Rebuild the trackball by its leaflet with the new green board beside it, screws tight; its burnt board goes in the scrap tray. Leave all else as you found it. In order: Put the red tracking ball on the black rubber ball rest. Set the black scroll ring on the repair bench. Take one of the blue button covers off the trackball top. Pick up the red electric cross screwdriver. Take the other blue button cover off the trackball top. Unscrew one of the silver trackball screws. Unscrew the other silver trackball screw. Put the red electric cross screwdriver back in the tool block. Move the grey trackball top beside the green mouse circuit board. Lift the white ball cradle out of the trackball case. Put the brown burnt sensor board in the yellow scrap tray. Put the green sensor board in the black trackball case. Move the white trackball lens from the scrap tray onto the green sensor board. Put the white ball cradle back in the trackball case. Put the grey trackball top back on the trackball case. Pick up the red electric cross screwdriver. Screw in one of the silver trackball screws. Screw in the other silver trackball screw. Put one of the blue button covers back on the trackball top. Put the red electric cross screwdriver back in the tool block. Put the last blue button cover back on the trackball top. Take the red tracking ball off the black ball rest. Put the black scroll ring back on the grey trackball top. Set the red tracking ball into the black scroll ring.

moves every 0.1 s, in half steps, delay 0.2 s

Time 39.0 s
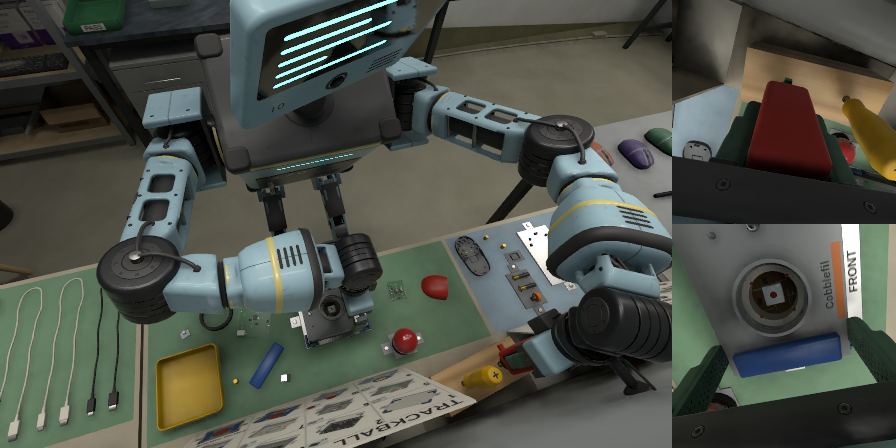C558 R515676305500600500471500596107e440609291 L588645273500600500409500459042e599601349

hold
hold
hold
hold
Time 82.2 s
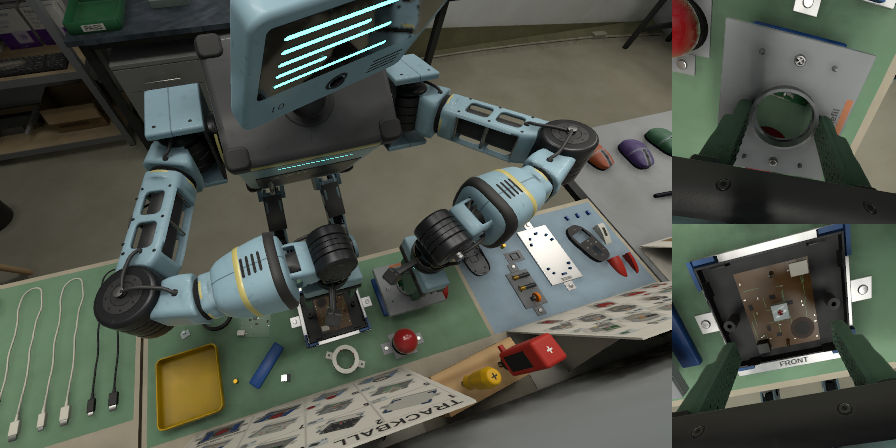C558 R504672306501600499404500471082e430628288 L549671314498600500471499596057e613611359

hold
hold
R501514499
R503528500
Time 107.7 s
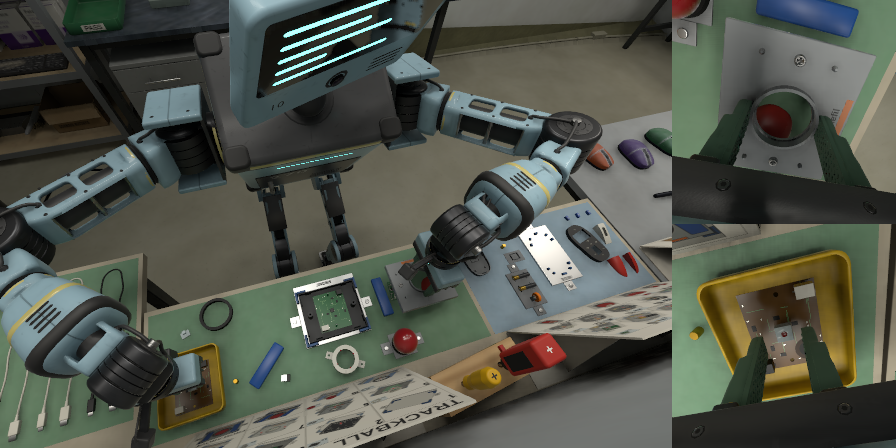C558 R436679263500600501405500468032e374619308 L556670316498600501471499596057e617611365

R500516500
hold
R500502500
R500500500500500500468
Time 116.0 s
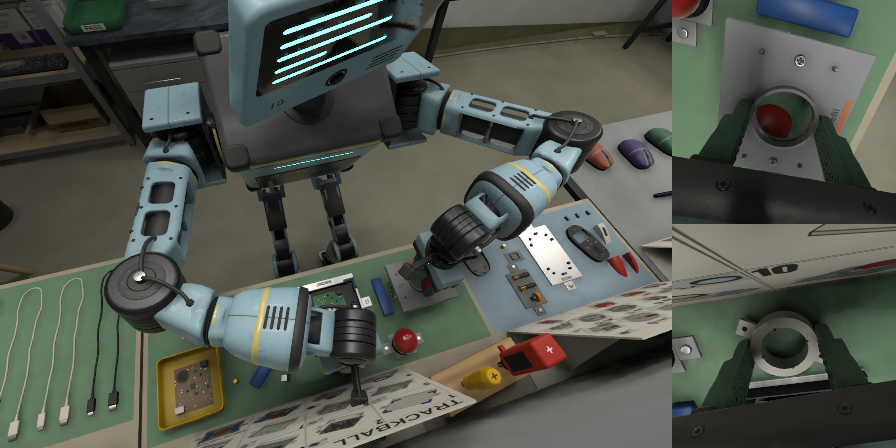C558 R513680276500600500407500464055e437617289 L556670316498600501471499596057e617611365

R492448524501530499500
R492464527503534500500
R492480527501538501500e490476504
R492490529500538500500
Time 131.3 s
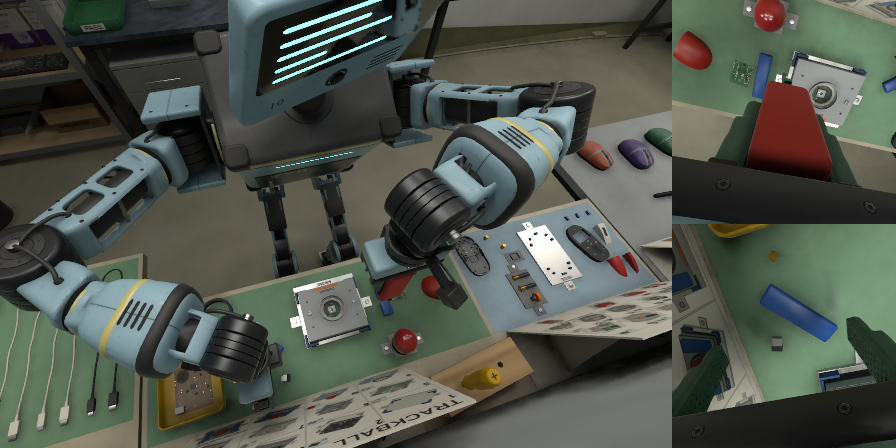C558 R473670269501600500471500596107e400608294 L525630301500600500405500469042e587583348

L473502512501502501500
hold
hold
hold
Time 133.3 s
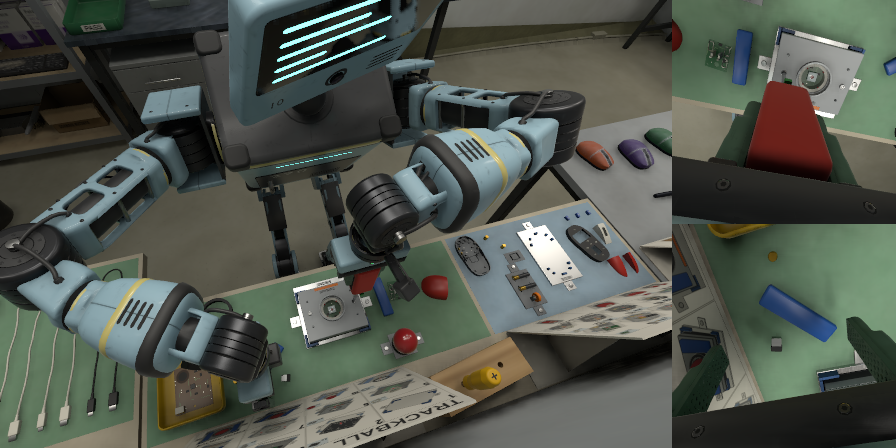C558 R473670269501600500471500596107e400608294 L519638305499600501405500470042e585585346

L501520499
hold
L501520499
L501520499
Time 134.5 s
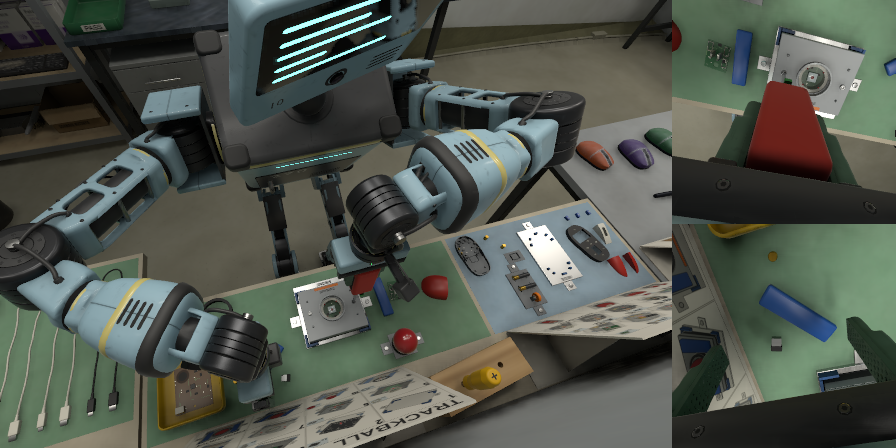C558 R473670269501600500471500596107e400608294 L519639305499600501405500470042e585586345

hold
hold
hold
hold
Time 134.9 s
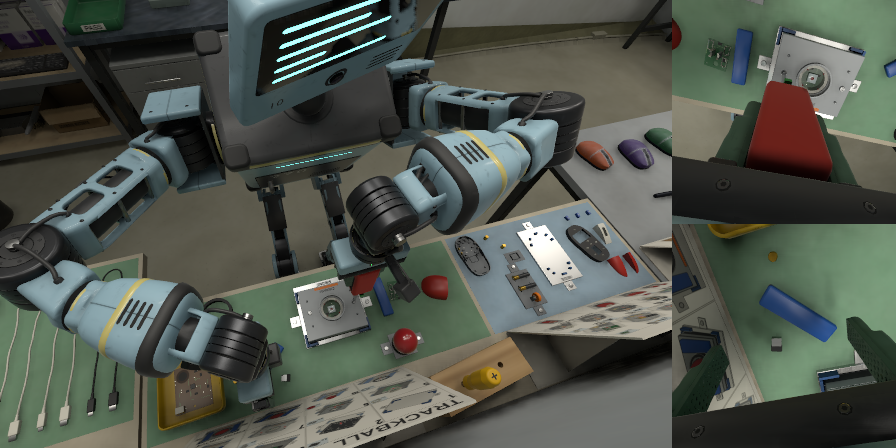C558 R473670269501600500471500596107e400608294 L519639305499600501405500468042e584586345

hold
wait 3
L501508499
L503498500499502499500
L503494500499488499500
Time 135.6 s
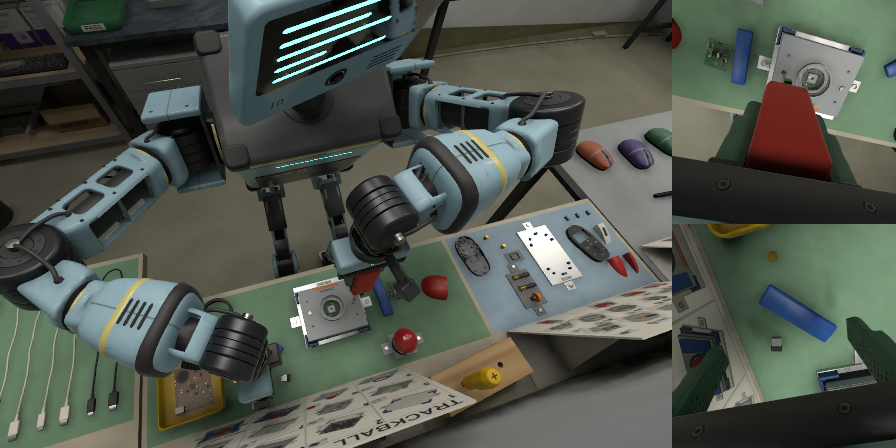C558 R473670269501600500471500596107e400608294 L519639305499600501405499469042e585586345

L503494500500476497500
L500494500500480497500
L500496500
L500492500
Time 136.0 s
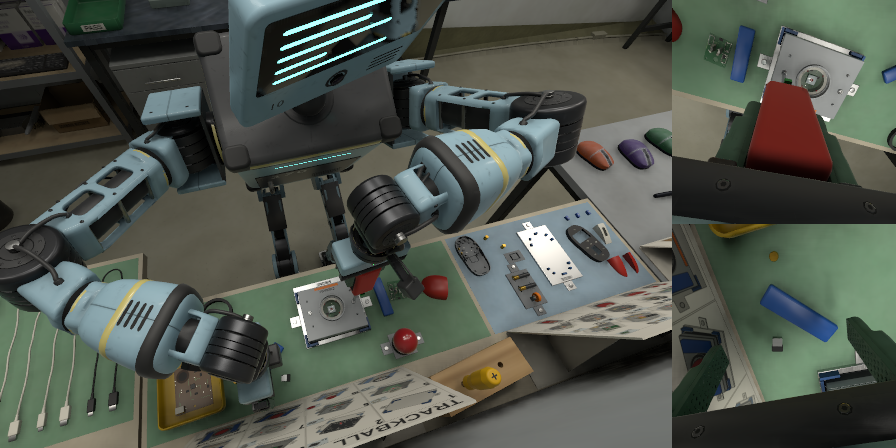C558 R473670269501600500471500596107e400608294 L519638305499600501409500459042e584585346

L500486500
L500488500
hold
hold
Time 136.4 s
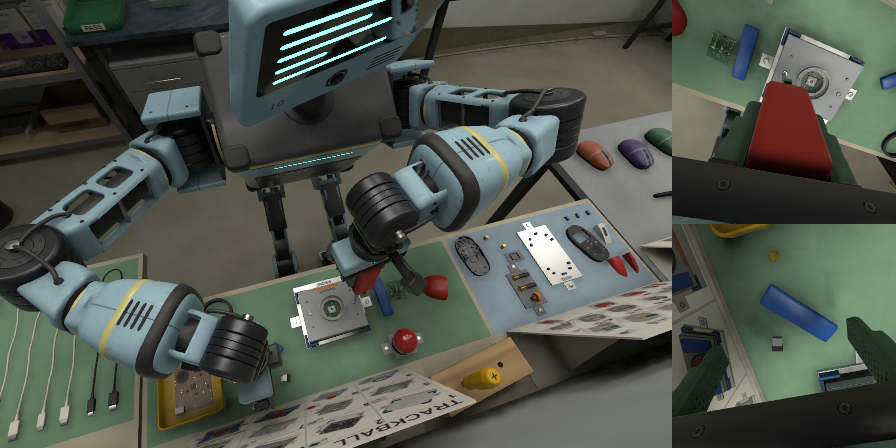C558 R473670269501600500471500596107e400608294 L519637305500600501410500457042e584584346

L492480497
L480462494e477480499
L454466486500508500500e454480489
L429482479500514500500e434494474
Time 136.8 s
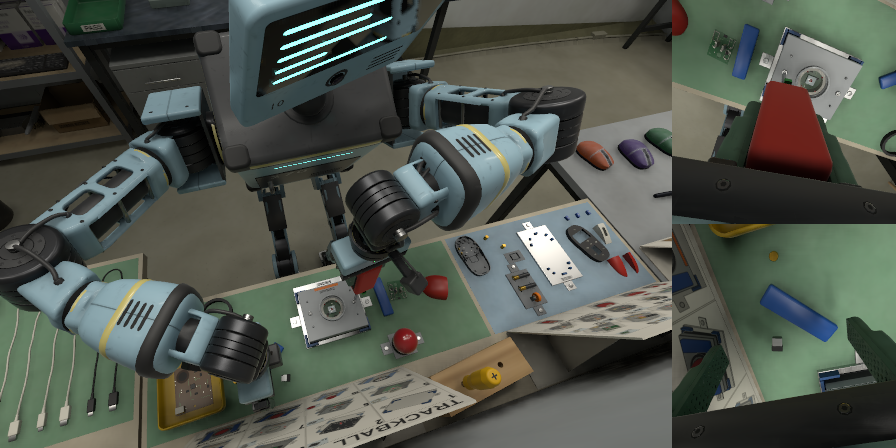C558 R473670269501600500471500596107e400608294 L518634304500600501410500457042e582582346

L417494476500514500500e423502468
L422498475499512501500e426502474
L438498481499512501500
L455498487499508501500
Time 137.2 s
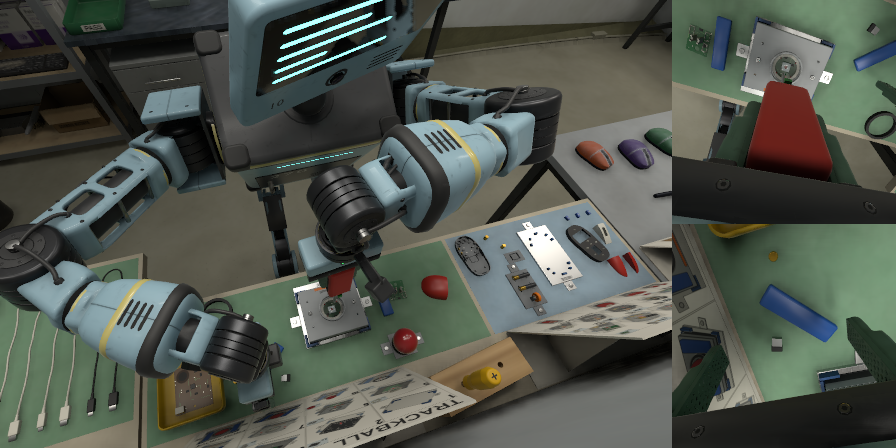C558 R473670269501600500471500596107e400608294 L503631300500600501406500465042e566581340

L476498492
L493500498500502500500
hold
L501498501500500500500
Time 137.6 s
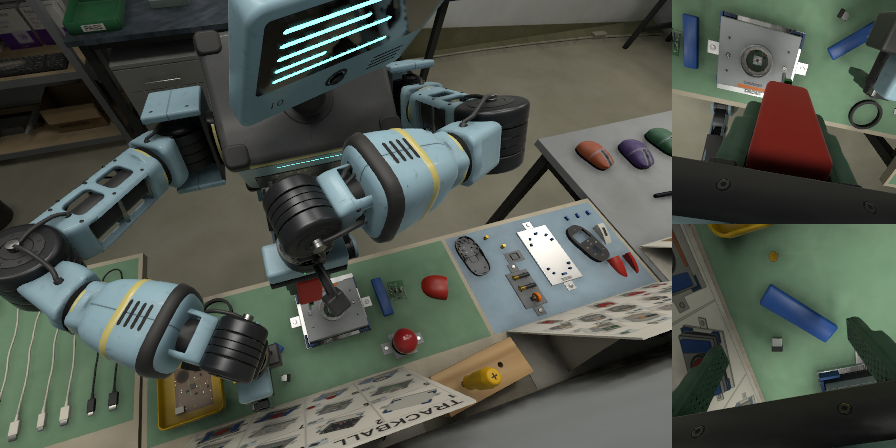C558 R473670269501600500471500596107e400608294 L495631297500600500405500470042e560582338

hold
hold
L500512500
L500526500
L500528500
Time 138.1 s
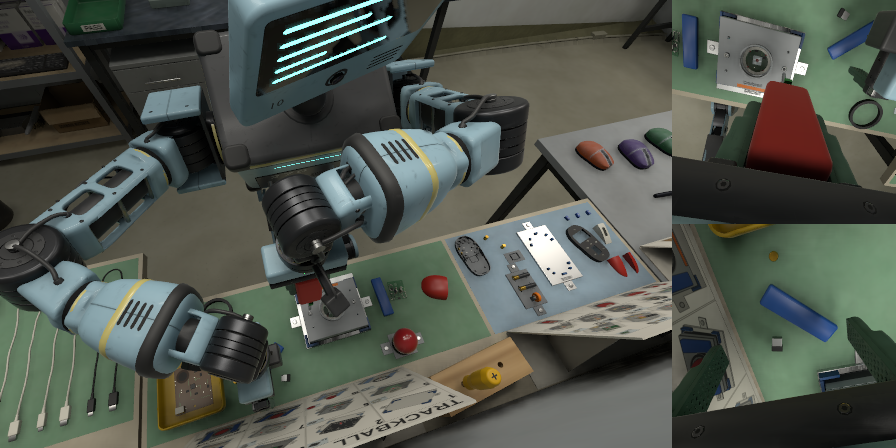C558 R473670269501600500471500596107e400608294 L495631297500600500405500470042e561583338

L500520500
L500516500
L500514500
L500516500
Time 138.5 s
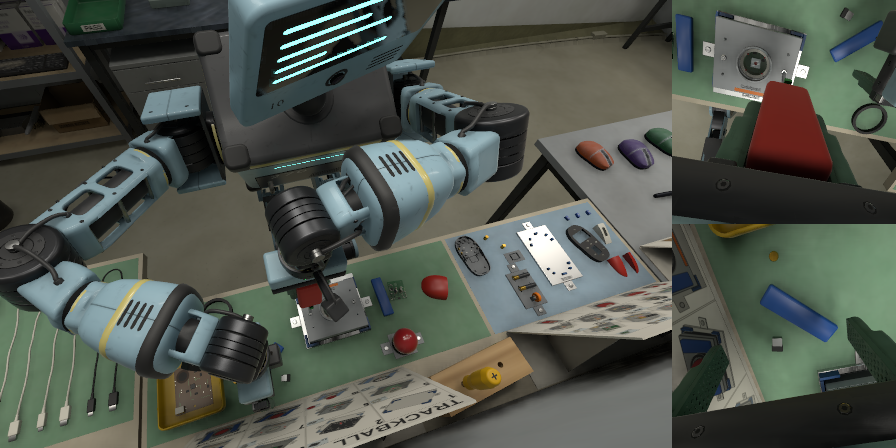C558 R473670269501600500471500596107e400608294 L495637297500600501405500470042e562585337

L500518500
L500518500
hold
hold
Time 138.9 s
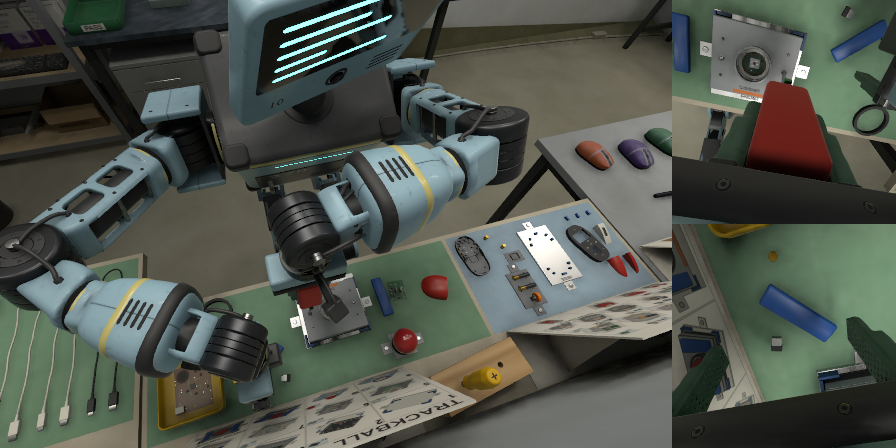C558 R473670269501600500471500596107e400608294 L495638297499600500405499470042e562586336

hold
L500518500
hold
hold
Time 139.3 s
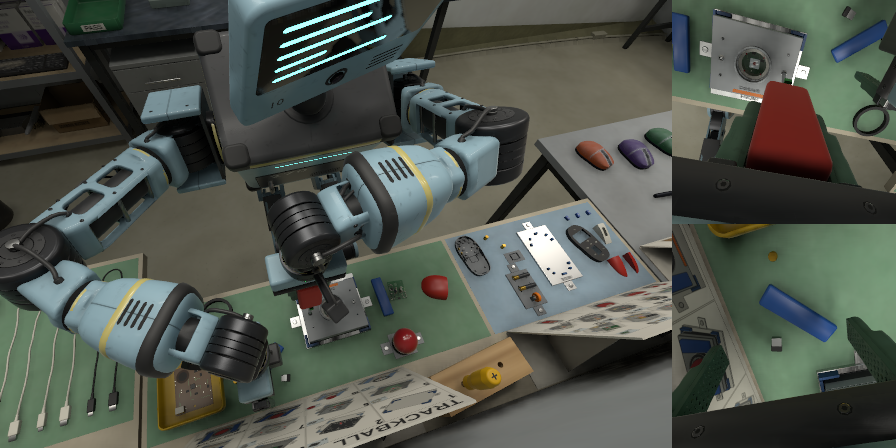C558 R473670269501600500471500596107e400608294 L495638297499600501405499470042e562586336

hold
hold
L501518499
hold
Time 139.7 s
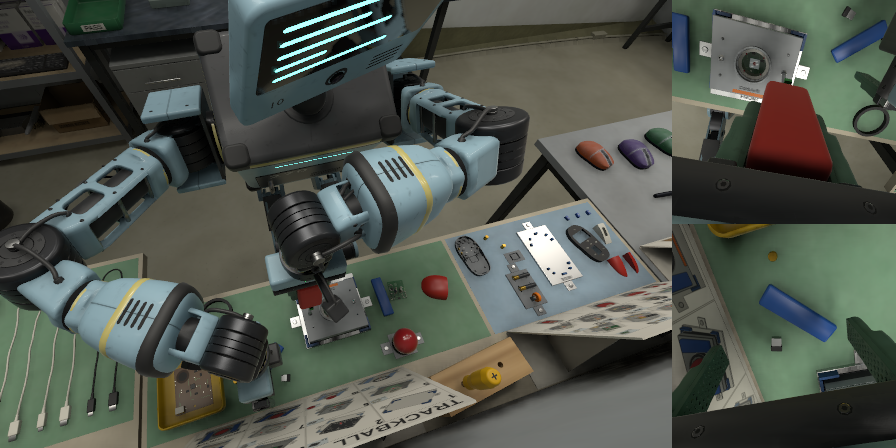C558 R473670269501600500471500596107e400608294 L495638297499600500405499470042e562586336

hold
L500518500
hold
L500518500
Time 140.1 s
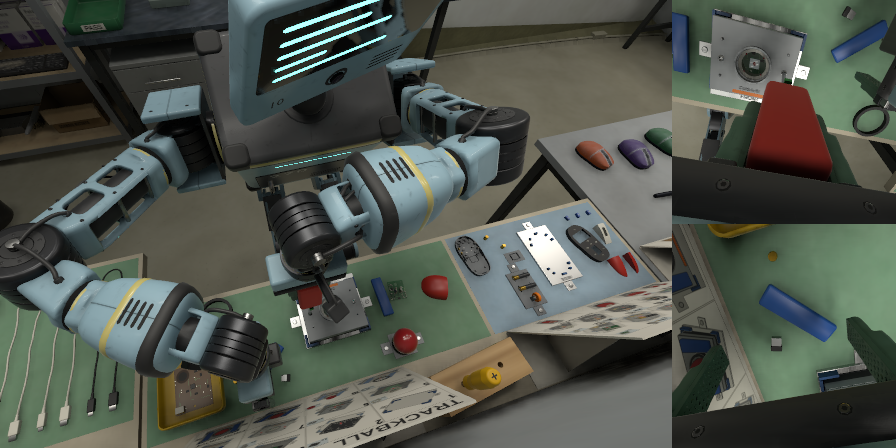C558 R473670269501600500471500596107e400608294 L495639297499600501405499470042e562586336

hold
L500518497
hold
L500518500
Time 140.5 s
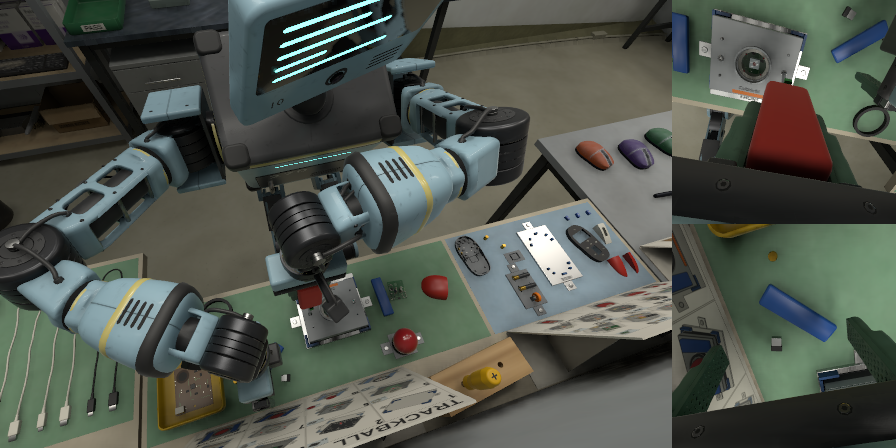C558 R473670269501600500471500596107e400608294 L495639297499600500405499470042e562586336

L500518500e499498501
hold
hold
hold
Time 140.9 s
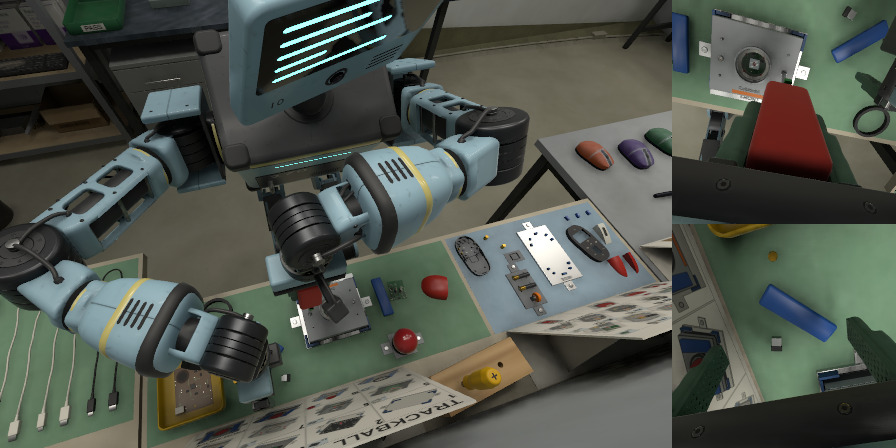C558 R473670269501600500471500596107e400608294 L495639297499600500405499470042e562586337

hold
hold
hold
hold
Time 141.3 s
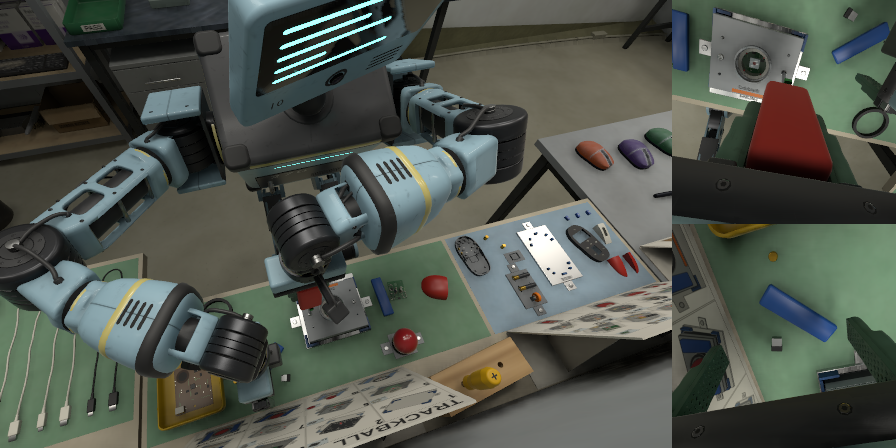C558 R473670269501600500471500596107e400608294 L495639297499600501405500468042e562586337

L501506499
L501498499500502500500
L500494500499490499500
L500494500499476499500
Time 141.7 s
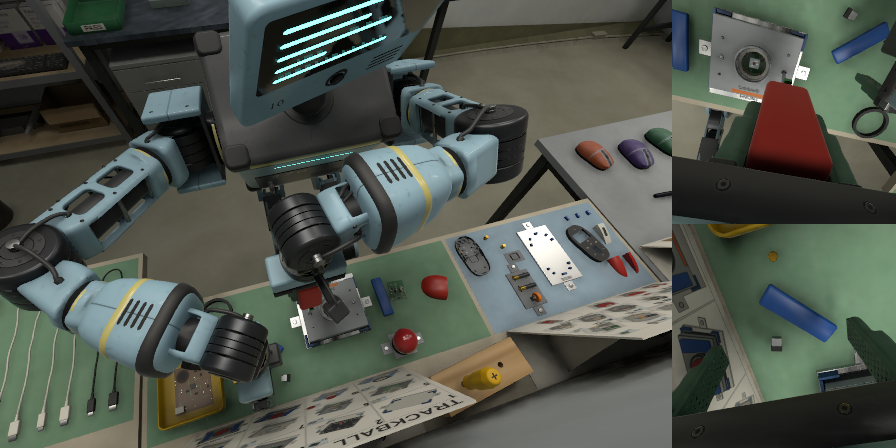C558 R473670269501600500471500596107e400608294 L495639297499600501405499468042e562586337

L500494500499480499500
hold
L500490500
L500486500
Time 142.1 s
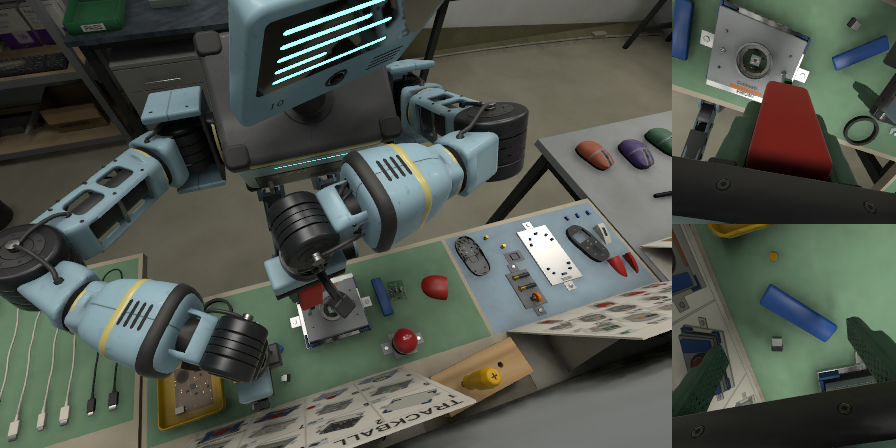C558 R473670269501600500471500596107e400608294 L495638297500600500410500457042e562585337

L501488501
hold
L500498500
hold
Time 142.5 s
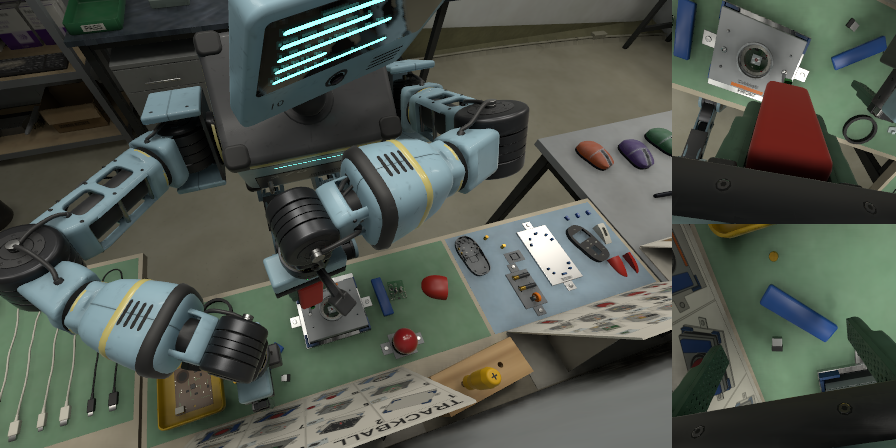C558 R473670269501600500471500596107e400608294 L495637297500600500410500457042e562584338

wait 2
L500486500500508500500
L500476500500514500500
L500470500500518500500
L500472500500518500500
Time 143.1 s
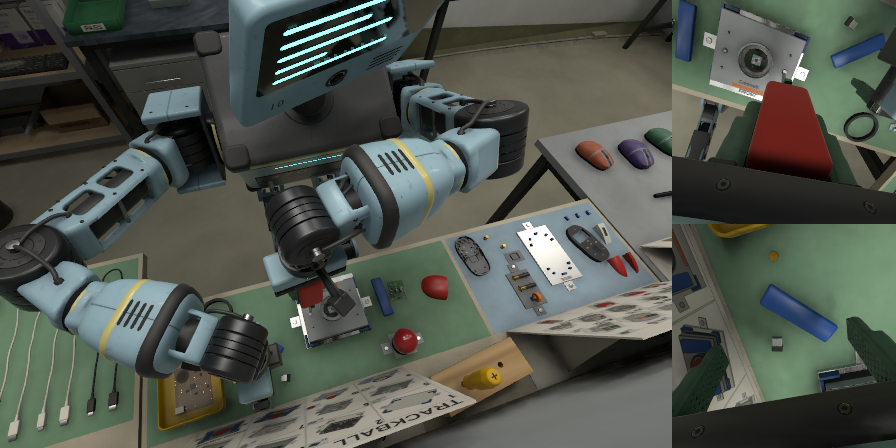C558 R473670269501600500471500596107e400608294 L495634297500600500407500462042e561584338

L500482500
L500494500500504500500
hold
hold
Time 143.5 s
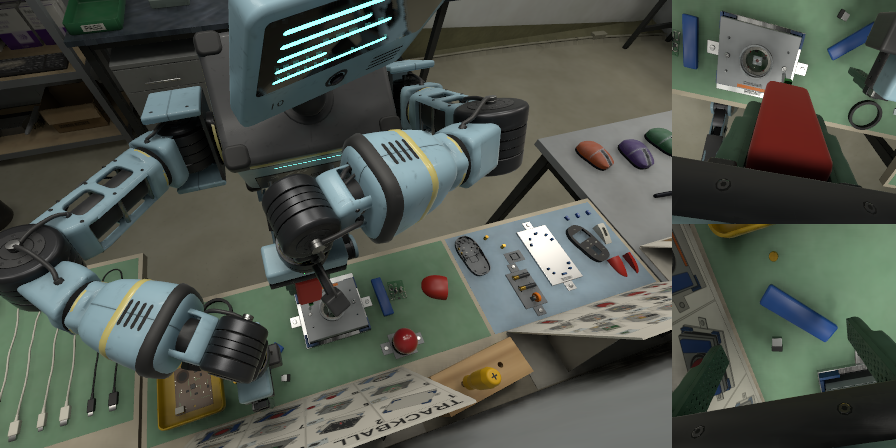C558 R473670269501600500471500596107e400608294 L495631297500600500405500470042e561583338

hold
L524496497500498500500e517494506
R504500502 L551492490e538494511
R522502515 L578488484500498500500e555498515
R543502528 L593488482500496500500e563502518
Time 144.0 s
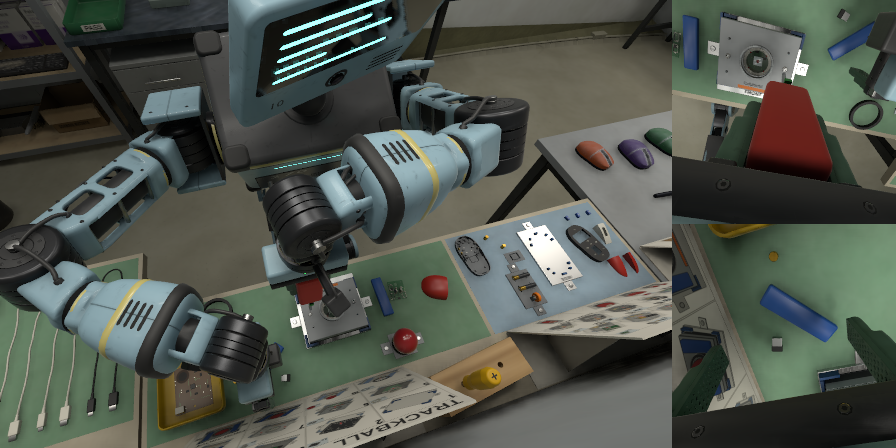C558 R473670269501600500471500596107e401608294 L498630297500600500405500470042e564582339

R561502542 L598488482500496500500e564504522
R575502551 L600486481500496500500e559504522
R580504556 L600486481500496500500e556506522
R582504558 L600486481500496500500e552506523
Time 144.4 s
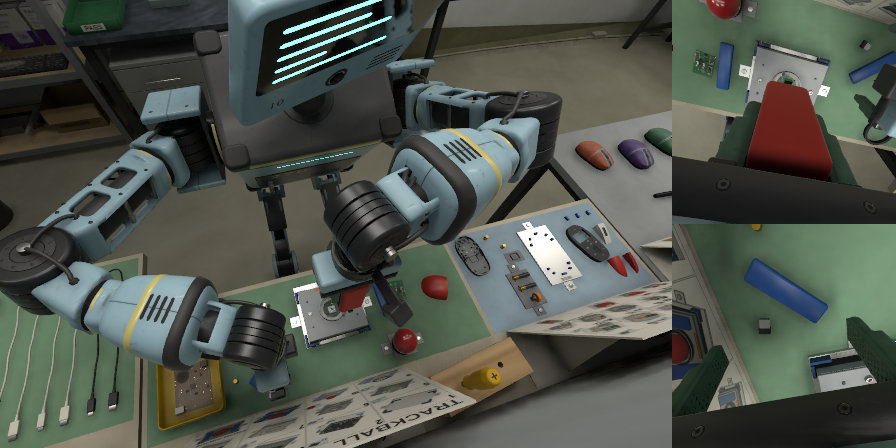C558 R483670276500600500471500596107e410607292 L518628293500600500405500468042e578583343

R582506558 L600488481501496499500e546508523
R583504556 L598486482499496499500e540506520
R582502555 L598486482499496499500e539508521
R582504555 L600486481500496500500e533508518
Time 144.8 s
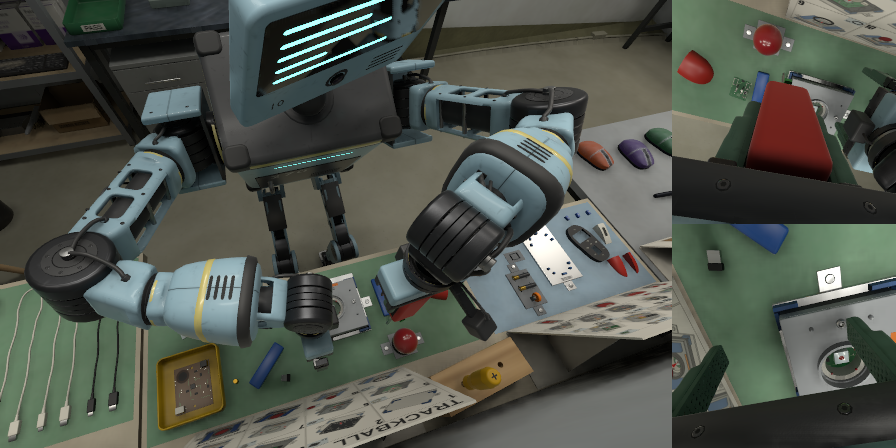C558 R501671288500600500471500596107e427606290 L539625289499600501406500465042e589585348

R580506556 L598488479500496500500e528508515
R580504556 L598490476499496499500e524510514
R579504555 L598494476499496499500e517510506
R575504551 L597496475500496500500e511510503
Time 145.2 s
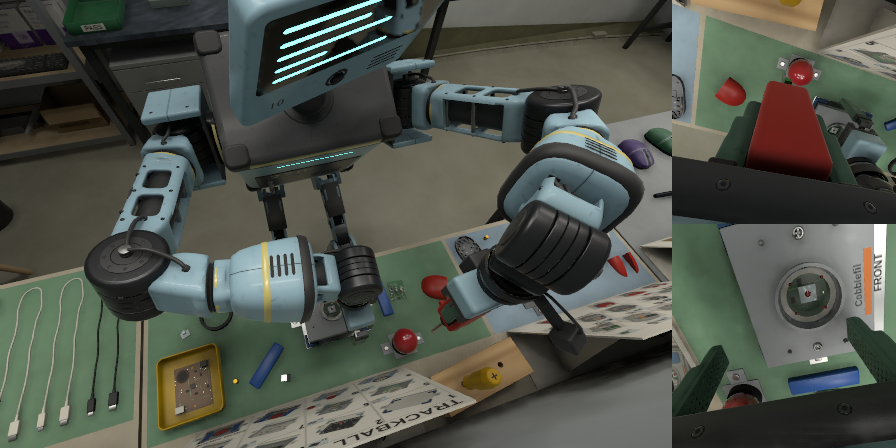C558 R518672300500600500471500596107e445606292 L561623285499600501408500462042e595587352

R561502542 L592498466500496500500e496510490
R543502531 L583500460499496499500e484510480
R521502516 L561500460e473510471
L537498463e464508468
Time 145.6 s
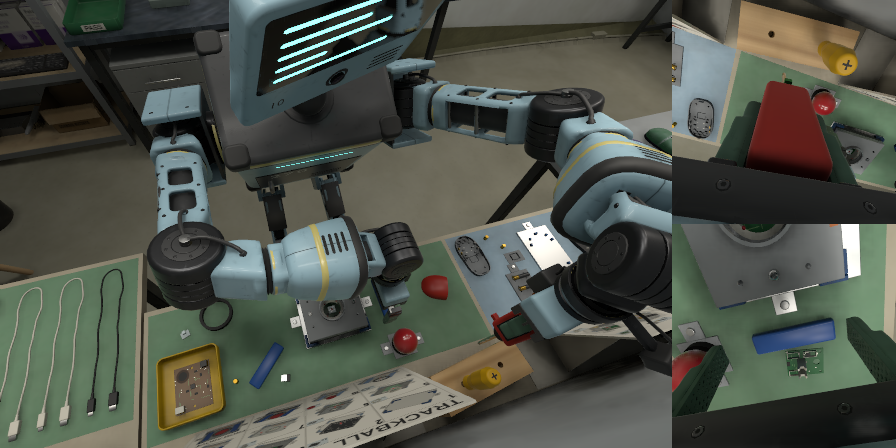C558 R533673310500600500471500596107e459607296 L581622278499600501409499459042e595590350

L515498478e474502478
hold
L500496500
L499496501500498500500
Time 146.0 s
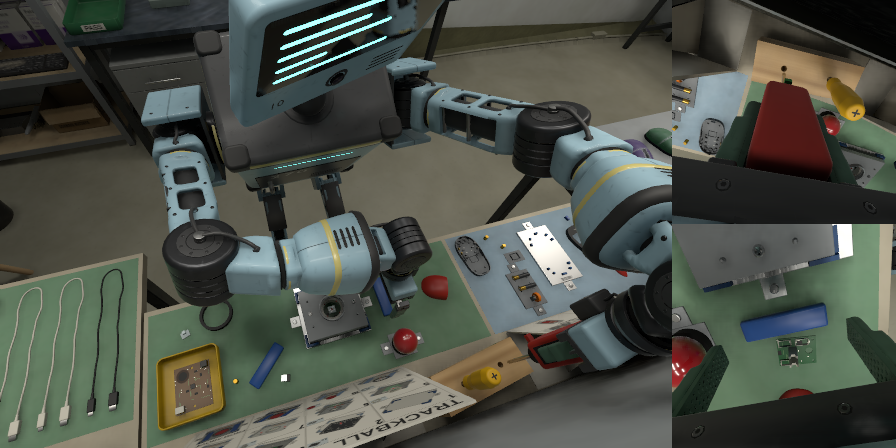C558 R535673311501600500471500596107e459607297 L589623272500600501409500459042e590591346

hold
hold
hold
L500498500
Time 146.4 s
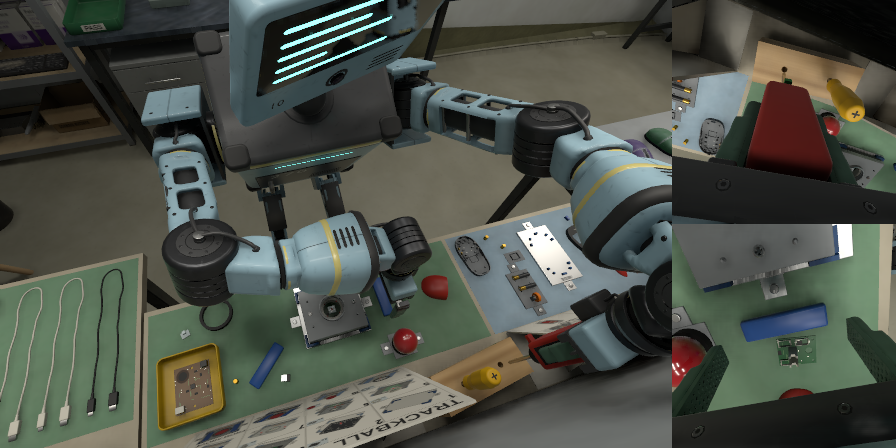C558 R535673311501600500471500596107e459607297 L589622273500600501409500458042e590591346

R500506500 L500508500
R500520500 L497526500500502500500
R500528500 L496538501
R500528503 L499538501
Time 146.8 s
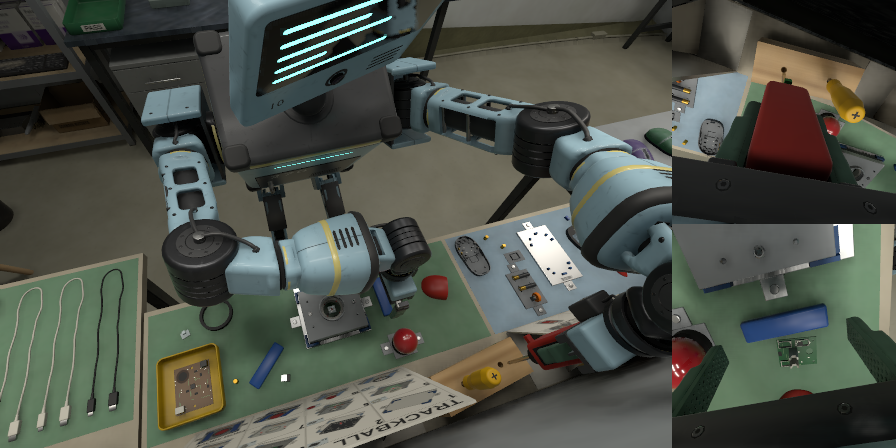C558 R535675311501600500471500596107e460608297 L588625272500600501409500459042e591592346

R500528503 L499530501
R499530501499498501500 L500522500
R499528499 L499514501
R500522500
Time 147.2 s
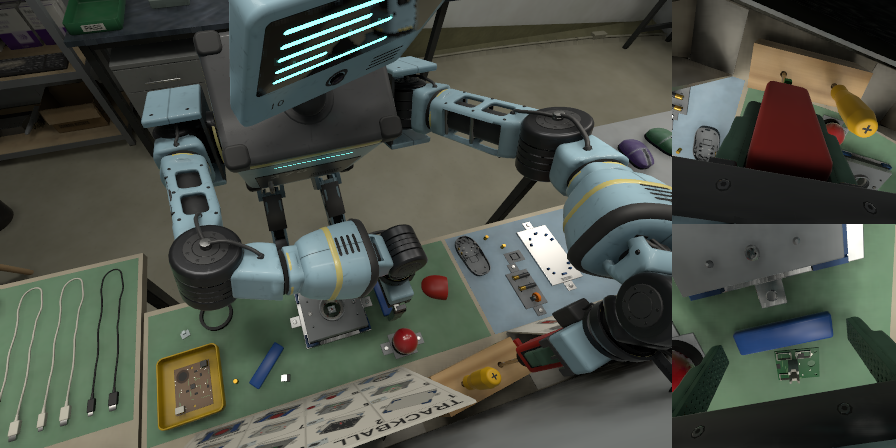C558 R534681312500600500470500596107e460611296 L588632273500600501409500459042e595595347

R501512501 L500498500
R500504500
hold
R500500500500500500472
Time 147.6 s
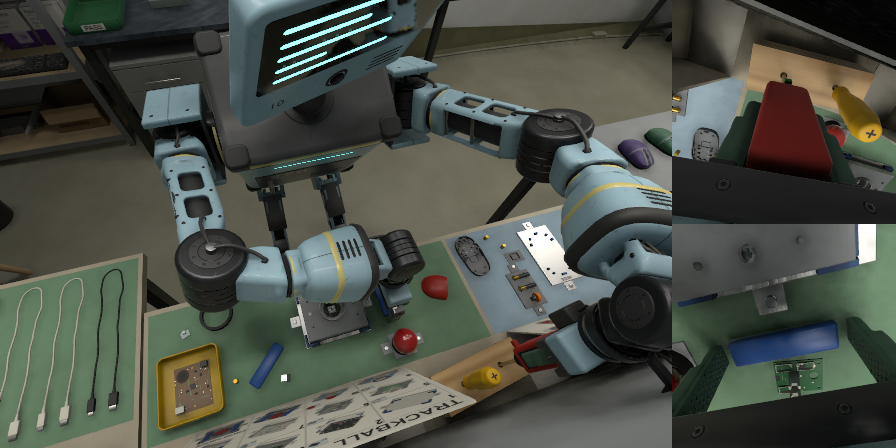C558 R535684312500600500470500595107e461613296 L588633273500600501409500459042e595596347

hold
hold
hold
hold
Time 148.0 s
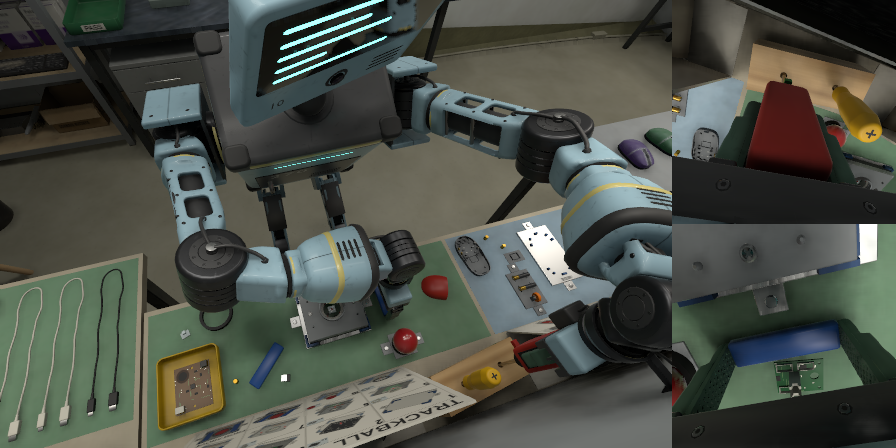C558 R535684312500600500470500595091e461613296 L588633272500600501409500459042e595596347

hold
R499486501 L499518501
R499470501 L499538501
R499458499 L500548500
R496450498 L500544500e513514505
R480440494 L499532501
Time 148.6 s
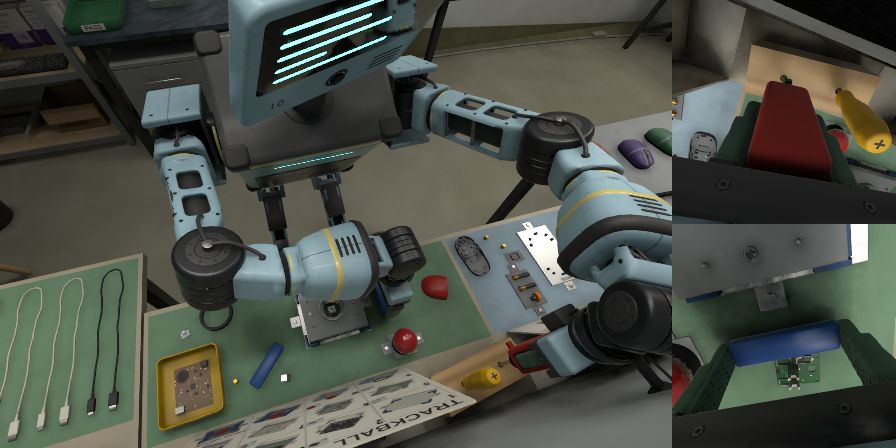C558 R535679312500600500470500595091e460610296 L588640272500600501409500459042e597599348

R465436489 L499518501
R444458481
R433484478 L500500500
R440498480
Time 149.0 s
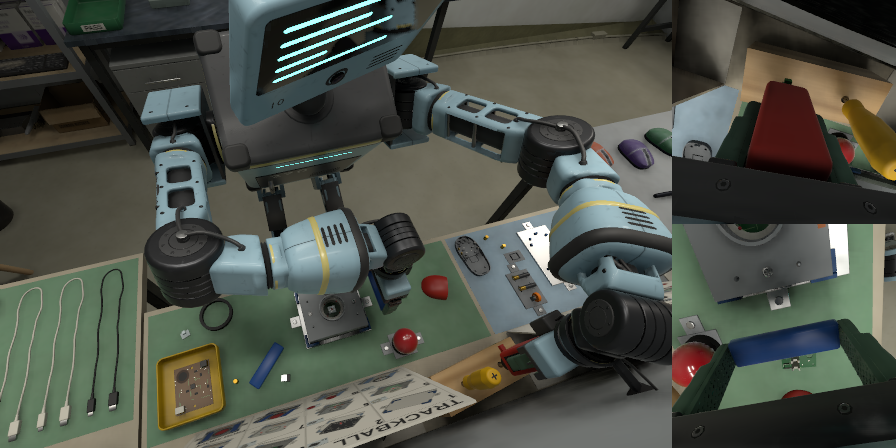C558 R527667309500600500470500595091e452604295 L588645273500600500409500459042e599600348

R457500486e456494492
R478500494e476490498
Re494496500
hold
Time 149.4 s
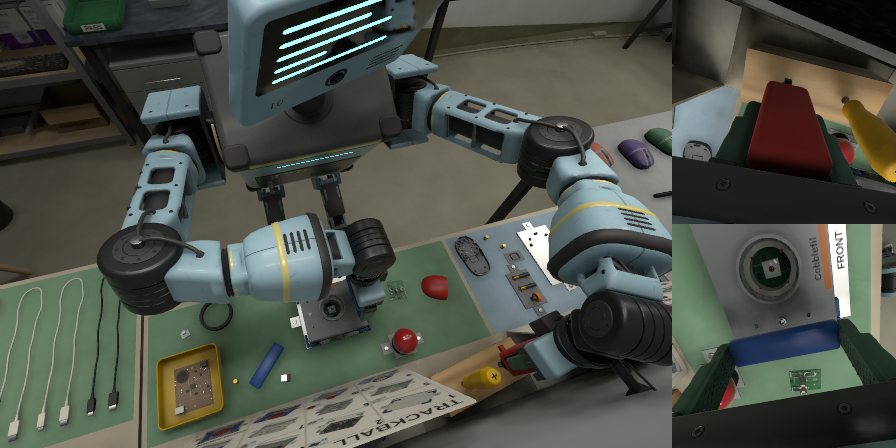C558 R518667306500600500470500595091e442602292 L588645273500600501409500459042e599600348

hold
hold
hold
R497514500
R497530500
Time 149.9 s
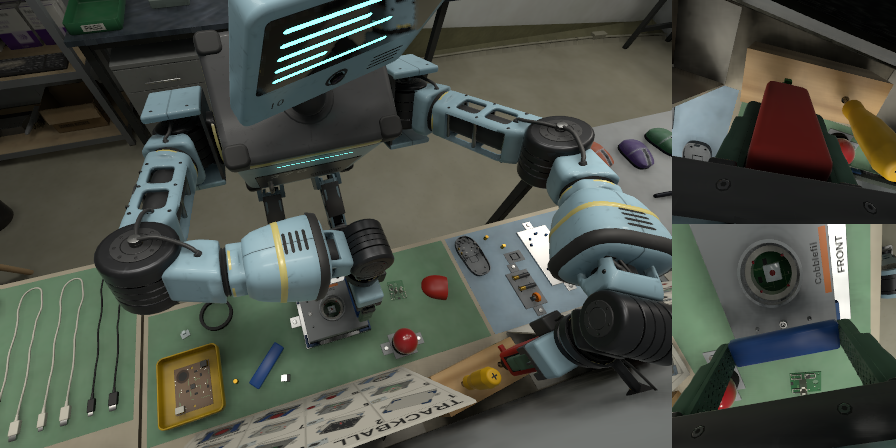C558 R518667306500600500470500595091e442603292 L588645273500600501409500459042e599600348

R499530499
R499522499
R500516500
R499514501
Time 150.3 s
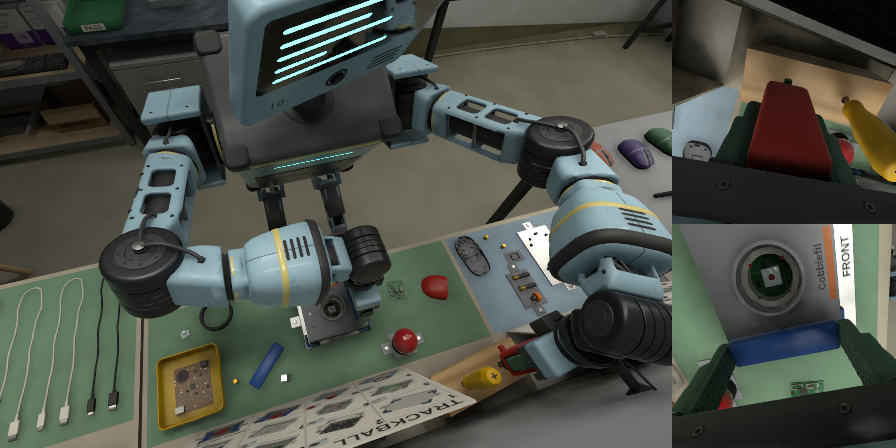C558 R517673306500600500470500595091e443606292 L588645273500600501409500459042e599600348

R500514500
R500512500
hold
R500502500
